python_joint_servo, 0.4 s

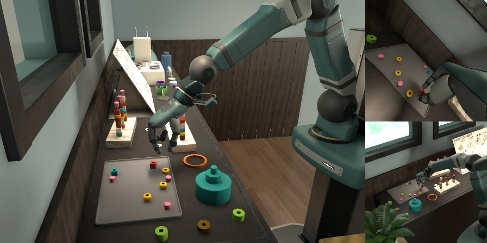R joints 2 18 106 19 1, 630 -2 73, -1 1 -100, 100 -4 -1, 6, tips 15 31 125, 16 62 126, 6 44 74. Torso joints 477. Base. Camera 802 690 454, -28 -88 -39, -95 31 0
arm.servo_j([0.031, 0.322, 1.846, 0.333, 0.011])
arm.gripper.move(0.006)
arm.move_thumb(0.015, 0.031, 0.125)
arm.move_index(0.016, 0.062, 0.126)
arm.move_middle(0.006, 0.044, 0.074)
torso.move(0.477)
base.move(0.000, 0.000, 0.000)

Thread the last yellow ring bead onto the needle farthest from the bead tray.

arm.servo_j([0.011, 0.366, 1.867, 0.262, -0.001])
arm.gripper.move(0.007)
arm.move_thumb(0.016, 0.031, 0.125)
arm.move_middle(0.006, 0.044, 0.075)
